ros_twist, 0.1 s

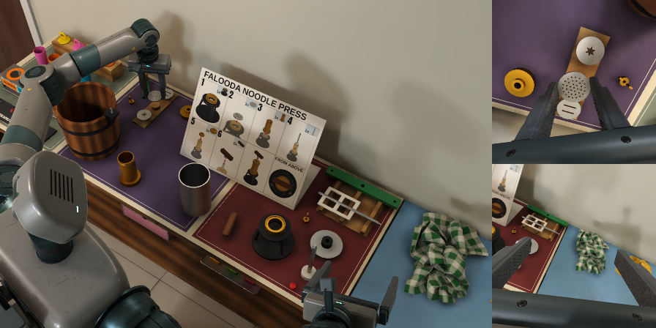R 469 -424 1164, 85 21 -47, 35 -91 23, 128. L 694 529 869, 3 2 -100, -61 79 -1, 48. Base. Camera -99 -612 2198, 46 42 -78, 69 -72 2

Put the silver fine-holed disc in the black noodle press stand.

right_twist: {linear: {x: 0.000, y: 0.000, z: 0.000}, angular: {x: 0.00, y: 0.00, z: 0.00}}
right_gripper: {position: 0.128}
left_twist: {linear: {x: -0.073, y: -0.195, z: 0.095}, angular: {x: 0.19, y: -0.57, z: -0.04}}
left_gripper: {position: 0.043}
cmd_vel: {linear: {x: 0.000, y: 0.000}, angular: {z: 0.00}}
